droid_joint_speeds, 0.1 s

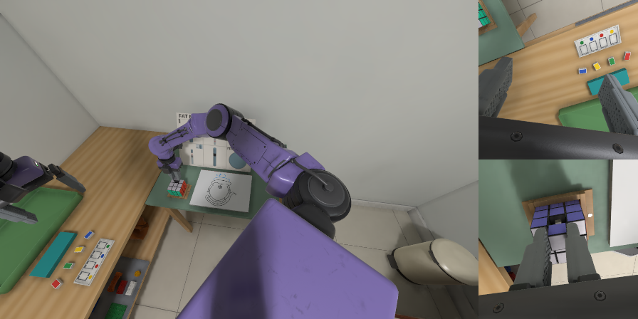R joints 94 15 41 56 -30 -65 -81, 607 -177 850, -5 9 -99, -85 -53 0, 20. L joints 148 -5 17 81 17 -79 42, 551 111 1153, 0 0 -100, 0 100 0, 94. Torso joints 821. Base. Head -50 52. Camera 98 -58 1530, 39 -47 -79, -77 -64 0

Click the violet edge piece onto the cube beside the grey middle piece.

[-0.05, -0.02, 0.00, -0.06, 0.00, 0.01, -0.03, 1.00, 0.00, 0.00, 0.00, 0.00, 0.00, 0.00, 0.00, 0.00, 0.000, 0.000, 0.000, 0.00, 0.00, 0.00]
